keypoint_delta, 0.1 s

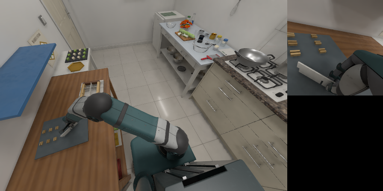R -544 722 235, -15 96 -21, -83 -1 55, 0, tips 15 38 124, 24 51 126, 6 52 125. Base. Camera 753, 0 81 58, 100 0 0

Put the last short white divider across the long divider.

R512505508476490481479491485t501507498i499497499m500497499 B500500500
